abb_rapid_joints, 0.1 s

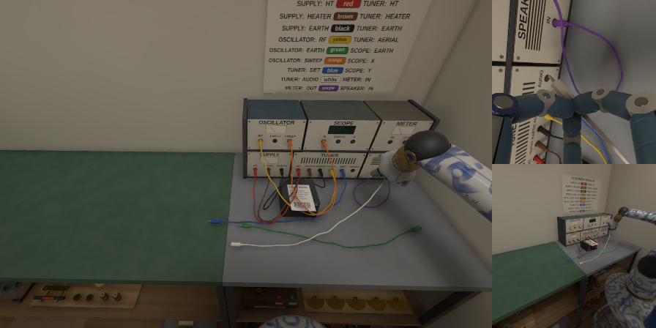R joints 89 64 105 104 93 -69 48, 556 -272 157, 57 -23 -79, -72 32 -62, 1, tips 0 -8 131, 9 2 133, -7 2 134. Torso joints 383. Base. Head 1 39. Camera 26 153 619, 78 2 -63, 2 -100 0
MoveAbsJ [88.7,63.7,104.7,104.2,92.5,-68.7,47.6], vmax, fine, tool0;
g_MoveTo 0.9;
Set_thumb [0.0,-8.5,131.0];
Set_index [9.2,2.4,133.5];
Set_middle [-7.1,1.7,134.0];
Set_torso [383.4];
Set_base [0.0,0.0,0.0];
Set_head [1.1,39.0];

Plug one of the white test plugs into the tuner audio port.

MoveAbsJ [82.3,69.2,102.5,98.5,90.8,-64.9,36.4], vmax, fine, tool0;
g_MoveTo 10.0;
Set_thumb [0.0,4.1,121.6];
Set_index [-13.7,-7.6,112.3];
Set_middle [16.8,-9.4,110.8];
Set_base [0.0,-0.1,0.0];
Set_head [1.1,39.1];
